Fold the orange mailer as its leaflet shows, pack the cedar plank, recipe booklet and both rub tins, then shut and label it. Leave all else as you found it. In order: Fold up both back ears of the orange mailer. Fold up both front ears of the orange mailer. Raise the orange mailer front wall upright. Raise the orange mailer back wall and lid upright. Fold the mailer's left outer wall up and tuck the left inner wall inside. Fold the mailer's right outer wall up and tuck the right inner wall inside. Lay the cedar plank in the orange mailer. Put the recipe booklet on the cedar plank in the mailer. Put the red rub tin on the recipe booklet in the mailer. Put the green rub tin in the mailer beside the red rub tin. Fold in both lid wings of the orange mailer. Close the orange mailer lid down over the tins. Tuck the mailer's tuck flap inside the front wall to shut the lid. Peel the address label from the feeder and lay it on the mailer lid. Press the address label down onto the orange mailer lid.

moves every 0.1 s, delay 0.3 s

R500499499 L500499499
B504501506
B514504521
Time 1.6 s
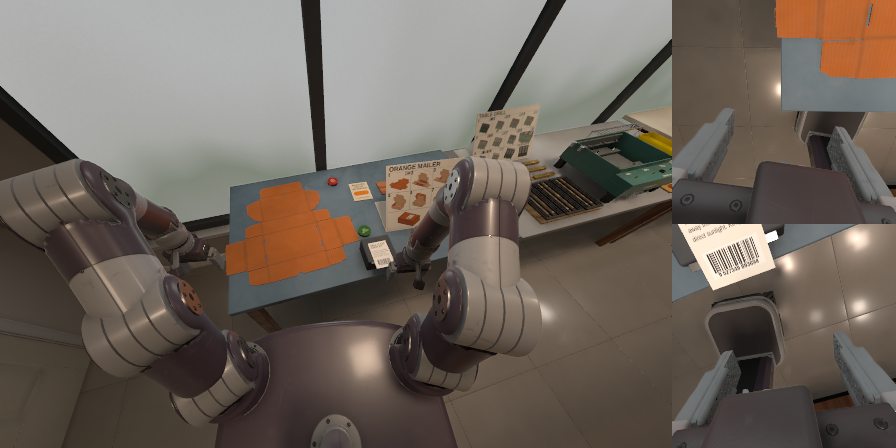C553 R557680330500600501599500510094e553558308 L396662326500600500600500509094e423550292

B527509539
B537512552
B540513556
B536511551
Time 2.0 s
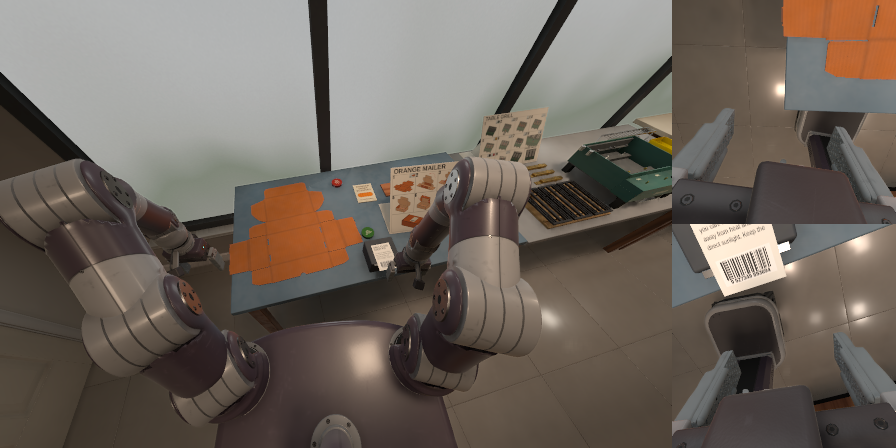C553 R556680331500600501599500510094e552558310 L396662327499600501600501509094e421550295

B525508536
B511504518
hold
hold
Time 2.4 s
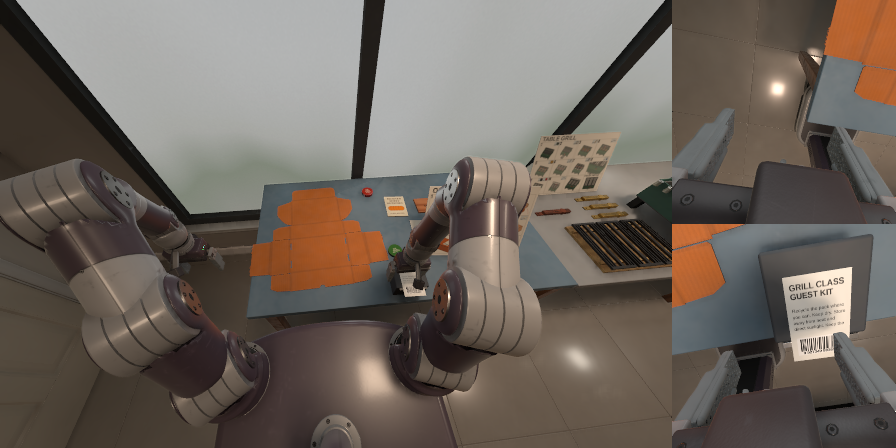C553 R557681329500600500599500510094e554558305 L397663325500600499600500509094e424549289

hold
hold
hold
hold
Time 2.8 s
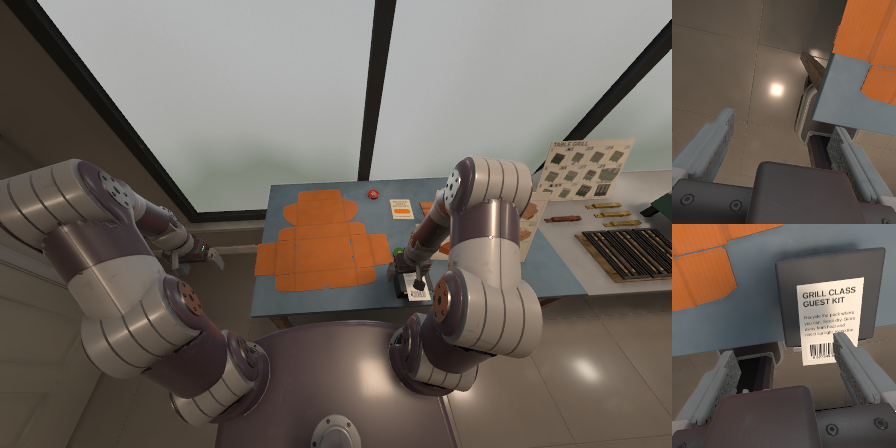C553 R557680331500600501599500510094e553558309 L396662327500600500600500510094e422549293

R501499498
hold
hold
hold
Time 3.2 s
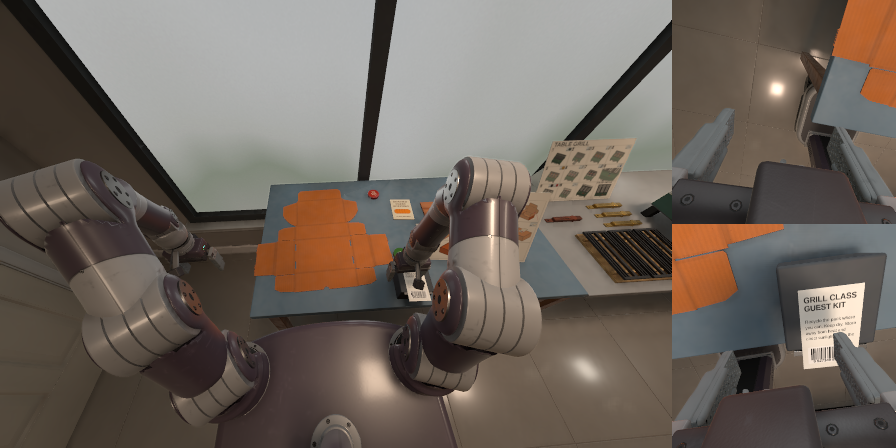C553 R557680330500600501599500510094e554558307 L396662326500600500600500509094e423550292

R497503514501500500491 L506507513501500500491
R493507529502500500478 L512514526502500501478
R491511542502500499500 L517520537503500501500
R490513549503500499487 L519523543503500501487
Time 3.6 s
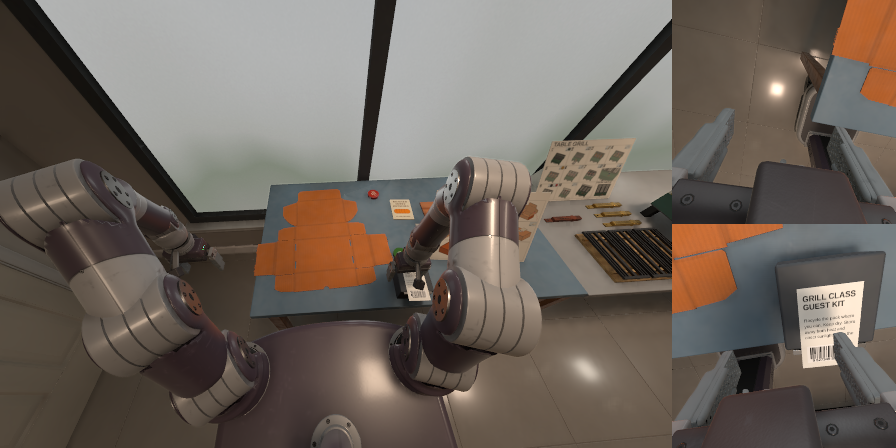C553 R557681333500600501599500510089e553558309 L397663328500600501600500510094e423550294

R489513551504500500500 L520524545503500501500
R488512551504499500487 L521524545504500501488
R488512550504499500500 L521524544505500501500
R488512551505500500488 L521524545505499501487
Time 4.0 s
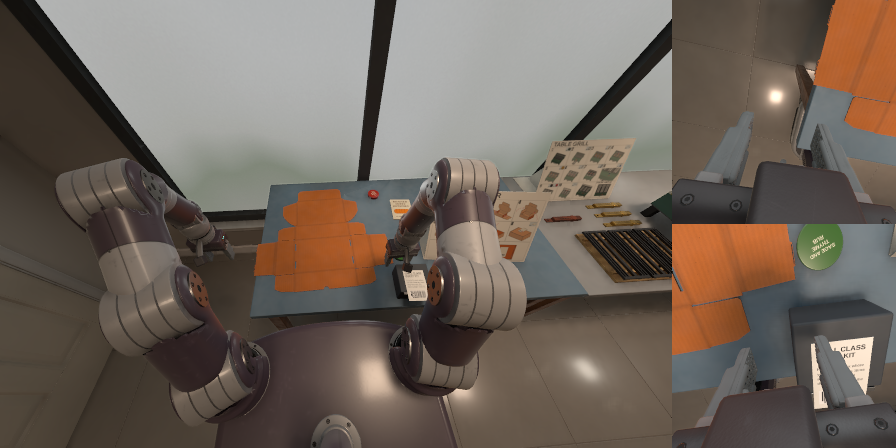C553 R552686351501600504599499510059e550566319 L404673345498600503600502510059e425559305

R488513551505500500500 L521525546504499501500
R489512551504500500487 L521524546504500501487
R489512551504500500500 L521524545504500501500
R489512551504500499488 L521524545505500501488
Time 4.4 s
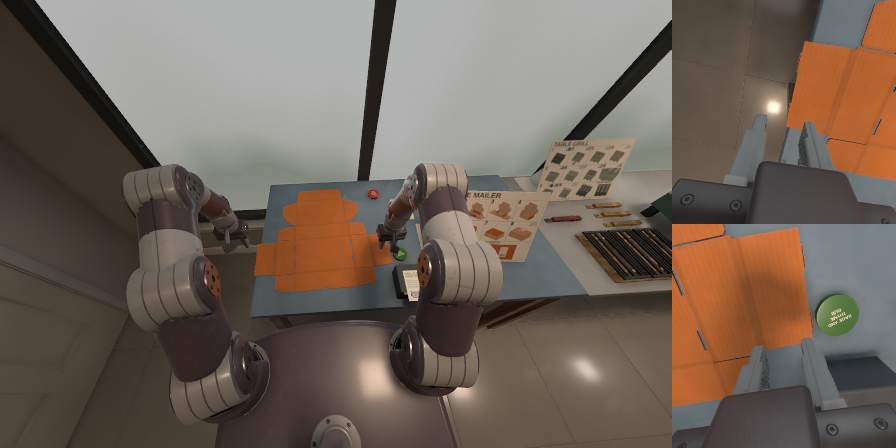C553 R547691373501600509599498511034e546577328 L412683364496600508599503511034e429571318

R488513551505500499500 L521524545505500501500
R488514550505499499492 L520525544504500501492
R490520543 L517530538504500501500
R493527533503500499500 L514535530
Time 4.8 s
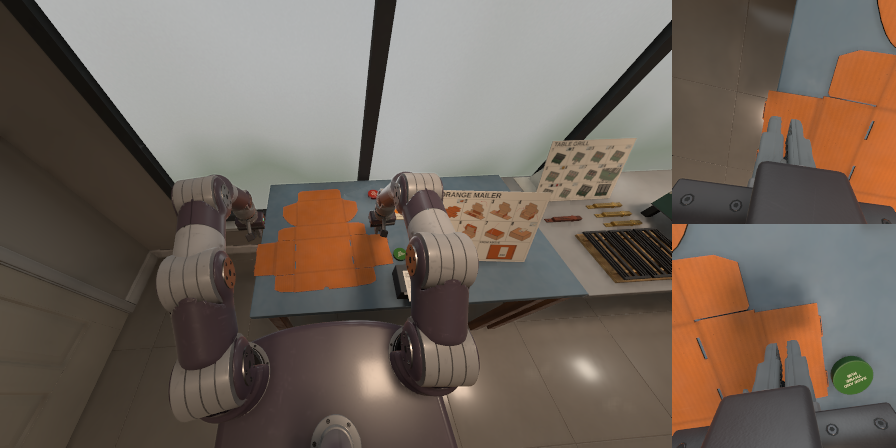C553 R541696394502599514599497510008e543591336 L421694382495599513599504511008e435587327

R496532518 L508536517
R499531506502500500500 L503533506502500500500
R500524499 L500524500
R500516498 L500515499
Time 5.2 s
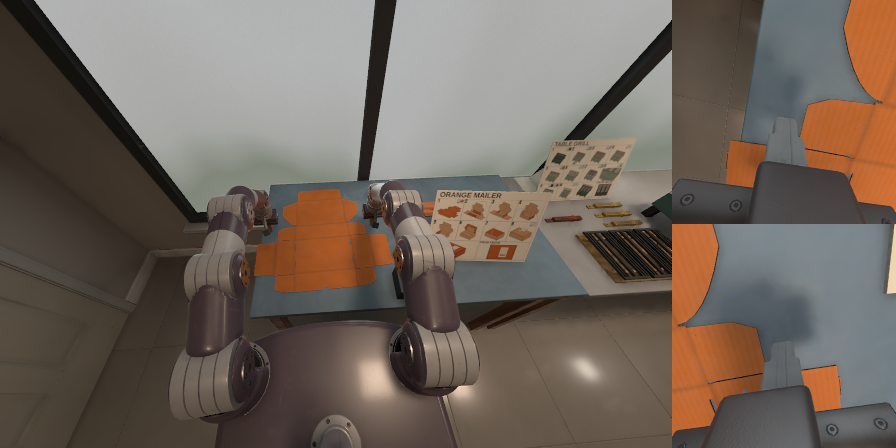C553 R538707407503599516599495511000e540610341 L426708395494599515599505511000e439607332

R500510498 L500507499
hold
hold
R497507498 L502503499
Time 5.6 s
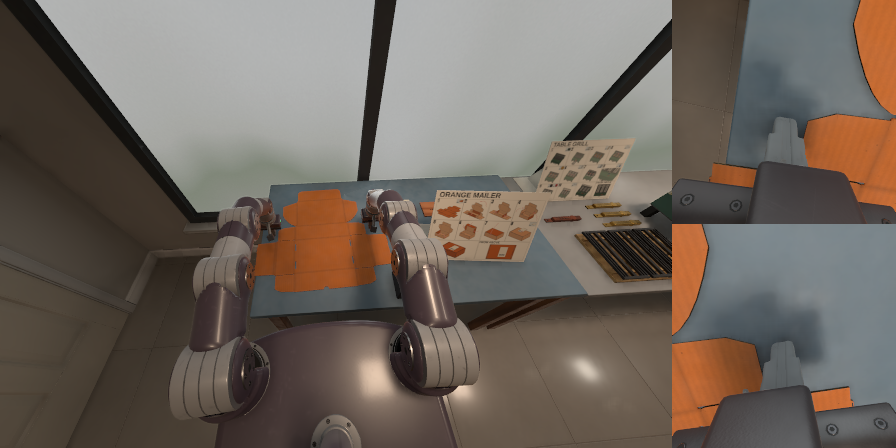C553 R538712410502598518599495511000e541617343 L426714397494598517599504511000e439614334

R494504497 L504502499
R491502497 L506501498
R488501497 L508500498
R487500497500499501500 L510500498
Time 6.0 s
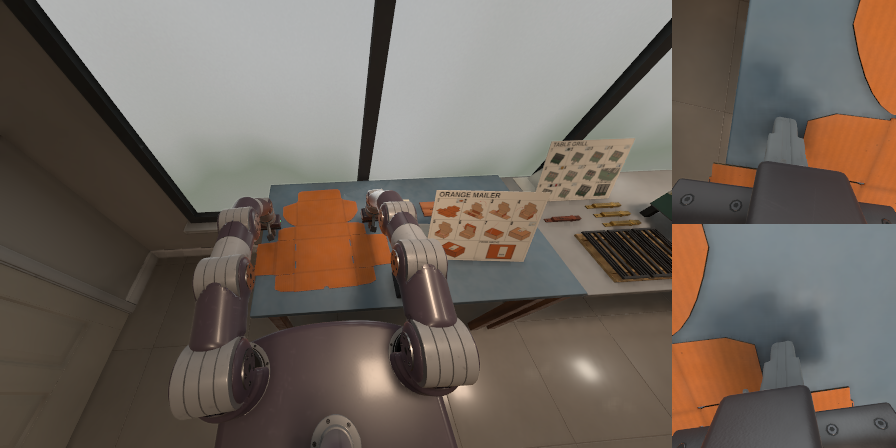C553 R537712409503598518599495511000e540616342 L426714396493598517599505511000e439614333

R488500497 L511500499500500499500
R492500497 L508500499
R495500498500500502500 L506500499500500498500
R495498498500500505500 L506498499500500496500
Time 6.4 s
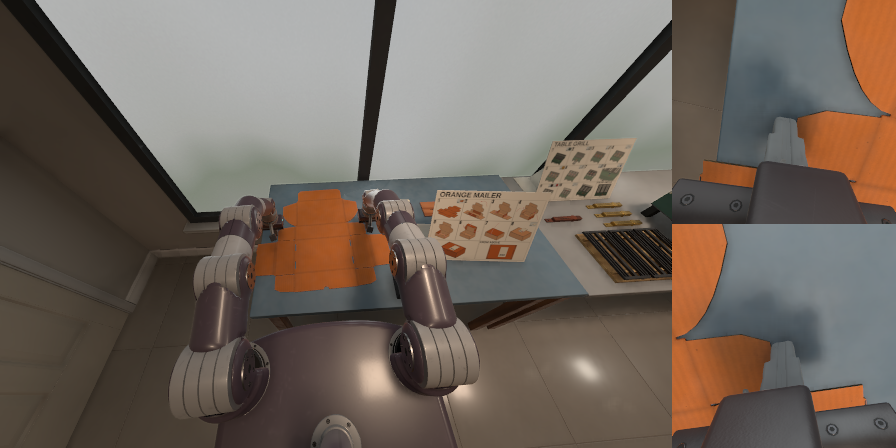C553 R534712408503598517599495512000e538615341 L429714395493598517599505511000e441612333

R495495498500500507500 L505495499501500493500
R494491498499501510500 L506490499501500489500
R493486498499501513500 L507486499501500487500
R491483497499500512500 L509483499501500488500
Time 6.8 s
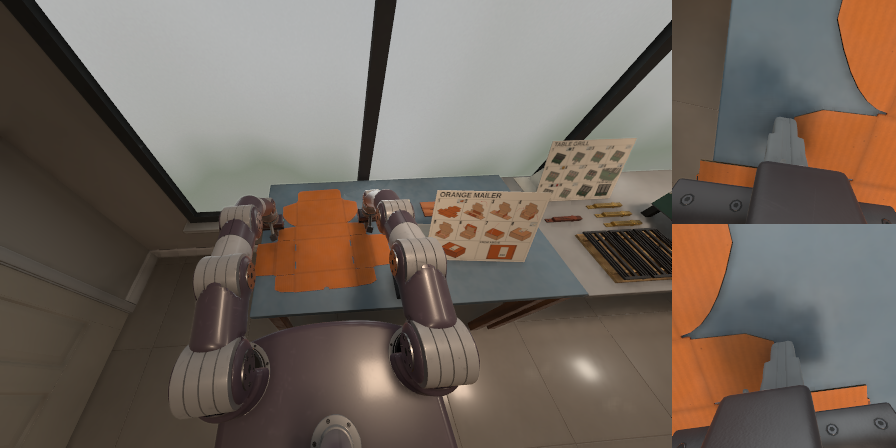C553 R533711408499598517599499512000e539614341 L430714395497598517599501511000e440611332

R490482497499500510500 L511482499501500490500
R487481497 L514480500
R484480497 L516481500
R480482496500500501500 L520482500
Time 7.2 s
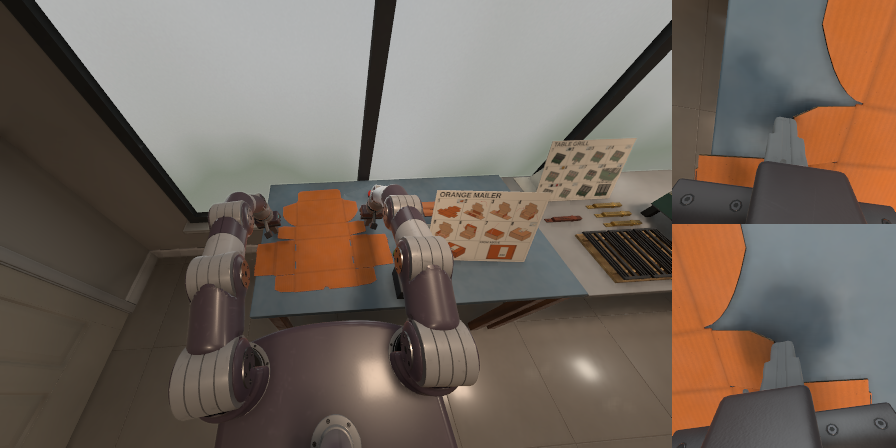C553 R532705408485598516599513511000e543609342 L431707396511598519599487511000e436606332

R476485496500500500500 L524485500501499500500
R472489496501500498500 L528489502501499502500
R471492496502500496500 L529492502501500504500
R481496497 L520496500
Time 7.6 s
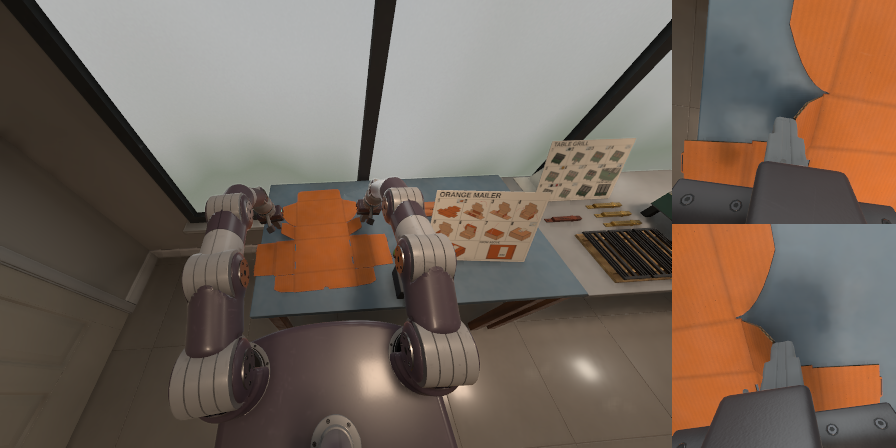C553 R524697407484597516598514511000e539602340 L438700396512597520598486511000e440599331

hold
R499499499
hold
hold
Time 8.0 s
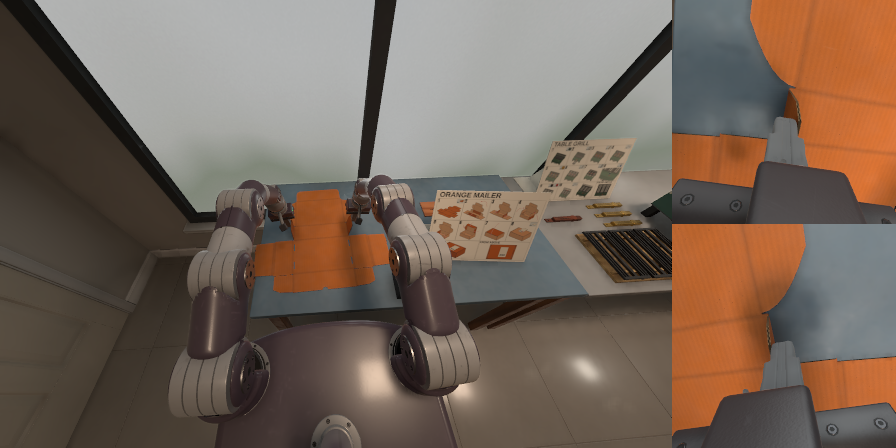C553 R516695406488598518599510511000e533600339 L447698397508598520599489511000e446597332

hold
R501498498 L500498498
R501498497
L500498498
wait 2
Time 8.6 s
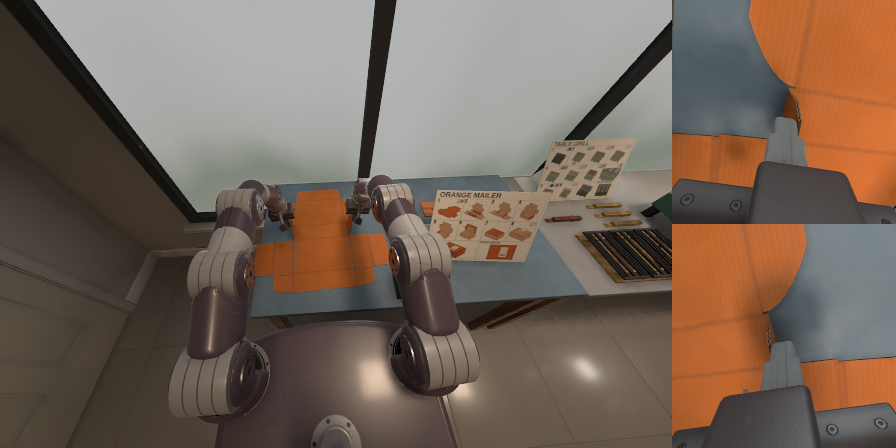C553 R516695405487598518599511511000e533599339 L446698397508598520599489511000e446596331

hold
R487501499501500499500 L507501500501500502500
R475503498502500497500 L515503501501500504500
R470507497502500495500 L522507502500500505500
R473511497501500495500 L525511502500500505500
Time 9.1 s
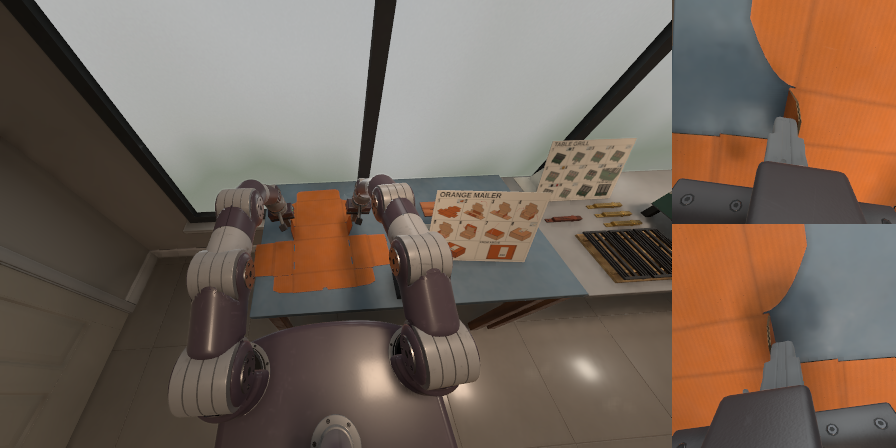C553 R516695405488598518599511511000e532599339 L446698397508598520599489511000e447596331

R477517496500499495500 L524517501500500505500
R481521497500499496500 L520521501500500505500
R486523497 L514522501
R491521498 L509521500
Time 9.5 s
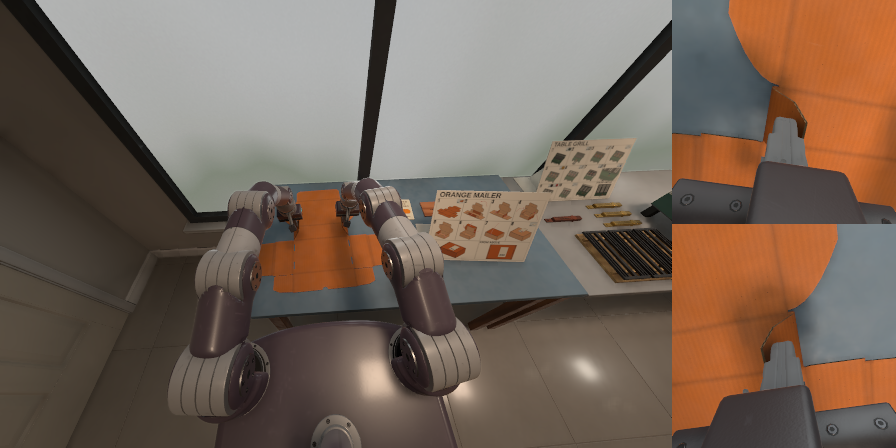C553 R505699405494598520599504511000e523605338 L456702398502598521599496511000e455601333

R497515498501500500500 L504515499
R500507499 L501507499
R500492499 L500492499
R499479499 L501479499
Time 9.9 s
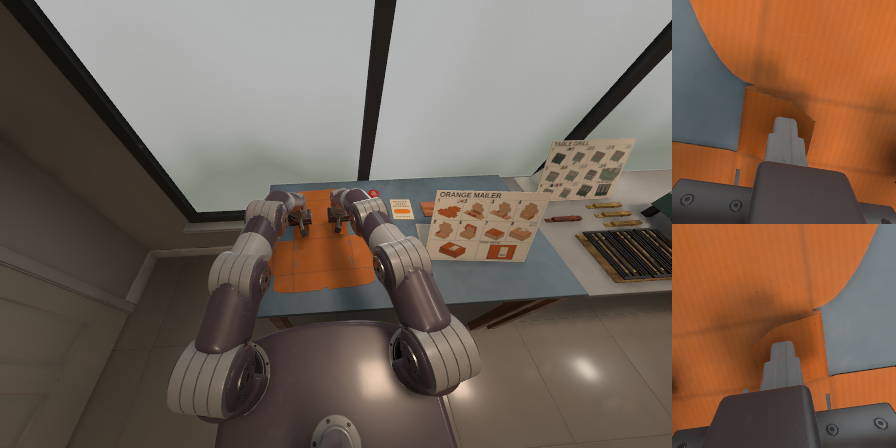C553 R499708404497598519599501512000e520614338 L461711399498598520599500511000e458610333

R498466499 L502467499
R498462498 L502462498
R498466499 L502466499
R499474497500500500500 L502474496
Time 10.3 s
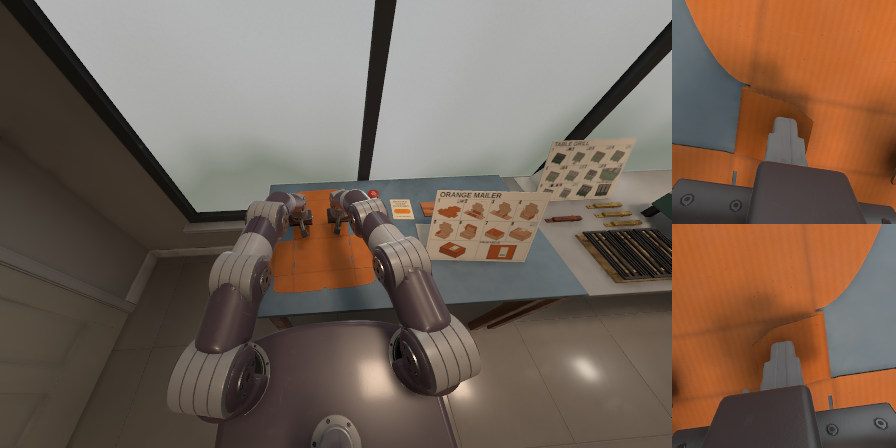C553 R499704403496598520599501512000e520607337 L461706399498598521599499511000e458604332

R503485482499500500500 L501485482499500500500
R507493466498500500500 L499493465498500500500
R514497452496500499500 L495498450495500500500
R521499446493500499500 L490500443493500499500
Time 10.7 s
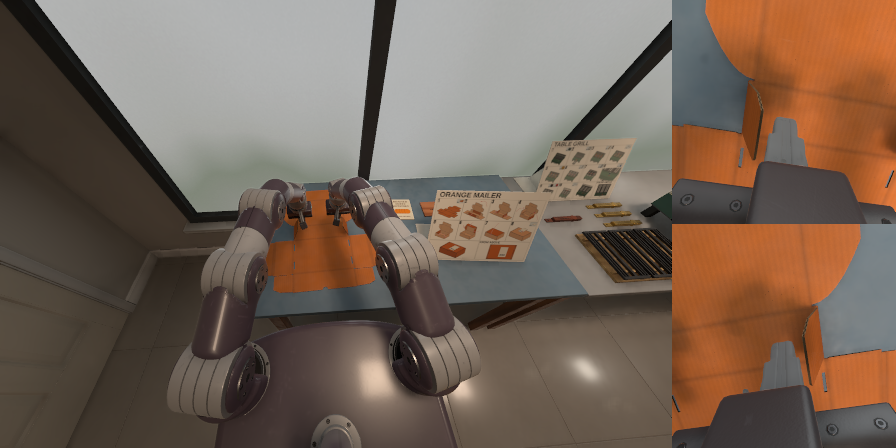C553 R498691403496598521599501512000e520596335 L462694398498598521599499511000e458592330

R531504448490500498500 L480505443490500499500
R539509453488501497500 L471510447488500500500
R543512456486501497500 L466513449486500500500
R544512457486500497500 L465513449486499500500
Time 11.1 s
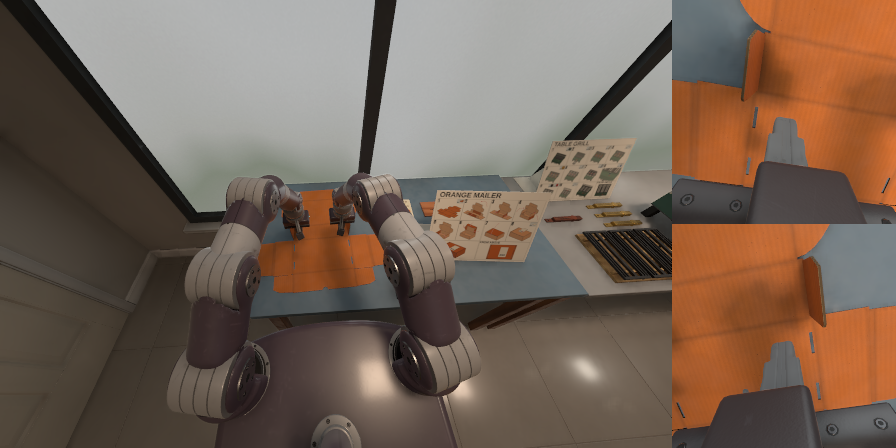C553 R505691384497599514599501512000e524584330 L459694378499599514599499511000e456581326

R544512455486500497500 L465512449486499500500
R544511455487500497500 L465512448486500500500
R542514456488501498500 L467515450488500500500
R539519459490501499500 L470519453491500499500
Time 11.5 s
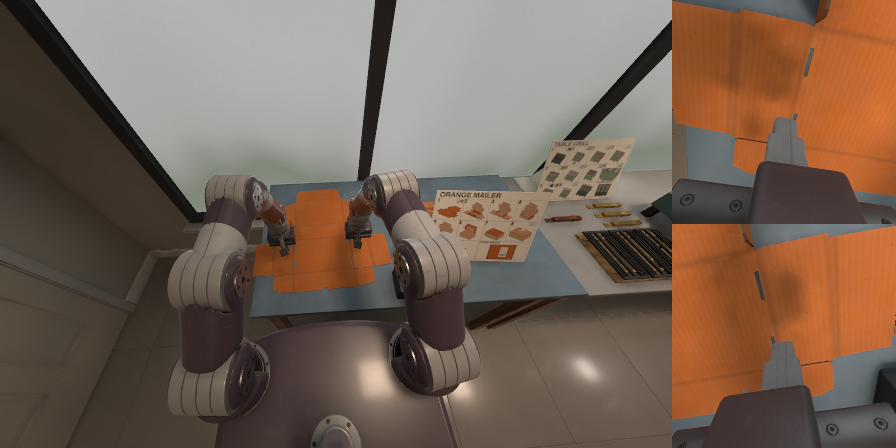C553 R523696366502600496599499512000e532582330 L446699356500600496599501512000e447580324

R528525468 L479525464495499499500
R517529479498500501500 L488529476499500499500
R507525489500500501500 L494526488500500500500
R502517496 L498517496
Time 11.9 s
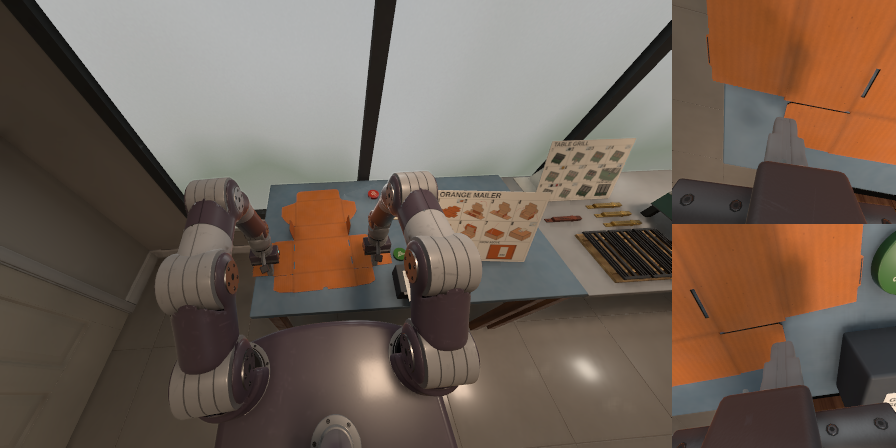C553 R540703350503598481599499511000e541585332 L434705337502598482599500512000e437584324

R501508499501500499500 L500508499500500502500
R501503499500499498500 L500504499
hold
R500501500500500499500
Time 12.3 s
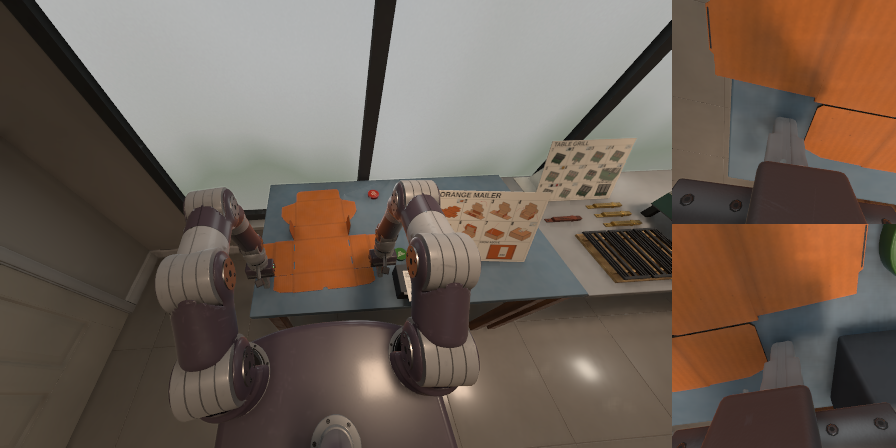C553 R543712346502598481599500511000e542591333 L431714333502598481599500512000e435590325

hold
hold
R497499499500500501500 L505501498
R494498498 L509499497500499499500
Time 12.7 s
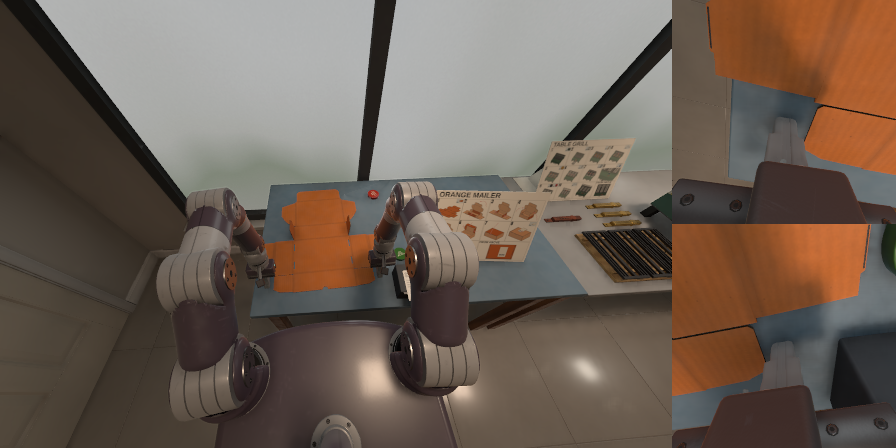C553 R543712347504598481599498511000e542592334 L431714334501598482599501512000e435590326

R491498497 L514499497
R490498497 L514499498
R493499498 L509498499
R496499498 L506498500
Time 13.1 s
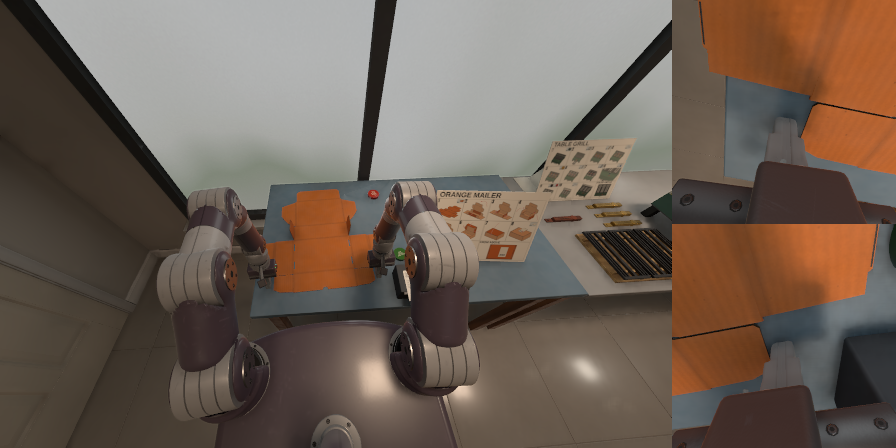C553 R541712346504598481599499511000e541591333 L435714332502598482599501513000e438590325

R495497498500499502500 L505497500500501498500
R495494499499499505500 L504495500500501496500
R495491499499499507500 L505490500500501494500
R494488498499499509500 L506487500500501492500
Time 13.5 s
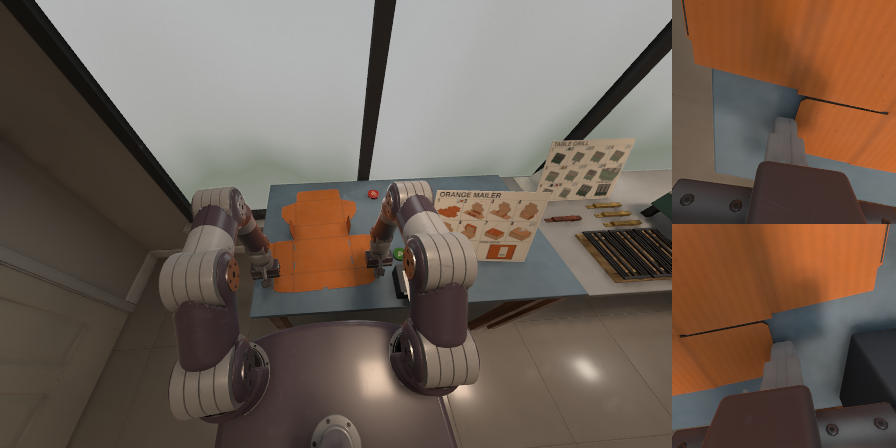C553 R540712345504598482599498511000e539590332 L436713332501598481599502513000e439589325

R493484498499499510500 L508483500501501491500
R494480499499500509500 L507480500501500492500
R491479499 L509479500
R488479498 L512480500
